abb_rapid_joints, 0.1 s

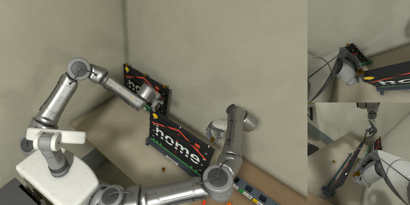R joints 94 75 -82 70 139 -83 -67, 669 -403 354, 0 1 -100, 13 99 1, 12, tips 16 36 135, 26 65 136, 7 64 135, -11 46 60. L joints 133 30 -124 100 91 -51 106, 691 -22 338, 0 0 -100, -98 -21 0, 13, tips 16 -35 134, 26 -65 135, 6 -63 135, -11 -47 60. Torso joints 702. Base. Camera -131 -519 1270, 62 39 -68, 56 -83 4
T_ROB_R: MoveAbsJ [94.4,74.6,-81.6,70.0,139.0,-82.6,-66.8], vmax, fine, tool0;
T_ROB_R: g_MoveTo 12.2;
T_ROB_R: Set_thumb [16.1,35.9,134.7];
T_ROB_R: Set_index [25.7,64.5,135.6];
T_ROB_R: Set_middle [6.7,64.0,135.2];
T_ROB_R: Set_ring [-10.8,46.2,60.1];
T_ROB_L: MoveAbsJ [132.8,29.6,-123.6,100.4,91.3,-50.6,105.7], vmax, fine, tool0;
T_ROB_L: g_MoveTo 12.6;
T_ROB_L: Set_thumb [16.1,-35.3,133.7];
T_ROB_L: Set_index [25.6,-65.3,135.2];
T_ROB_L: Set_middle [6.4,-63.0,135.0];
T_ROB_L: Set_ring [-11.3,-47.1,60.0];
Set_torso [701.6];
Set_base [0.0,0.0,0.0];

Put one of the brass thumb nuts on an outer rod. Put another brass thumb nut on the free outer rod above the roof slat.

T_ROB_R: MoveAbsJ [94.4,75.1,-81.6,70.9,139.0,-82.4,-66.6], vmax, fine, tool0;
T_ROB_R: g_MoveTo 0.0;
T_ROB_R: Set_thumb [14.1,53.0,128.8];
T_ROB_R: Set_index [23.7,52.7,130.9];
T_ROB_R: Set_middle [6.6,58.6,133.0];
T_ROB_R: Set_ring [-10.8,45.4,60.7];
T_ROB_L: MoveAbsJ [132.9,29.7,-123.6,100.5,91.3,-50.6,105.7], vmax, fine, tool0;
T_ROB_L: g_MoveTo 0.0;
T_ROB_L: Set_thumb [14.1,-50.3,128.7];
T_ROB_L: Set_index [24.1,-56.7,132.2];
T_ROB_L: Set_middle [6.2,-57.3,132.3];
T_ROB_L: Set_ring [-11.3,-47.2,60.0];
Set_base [0.0,0.1,0.0];
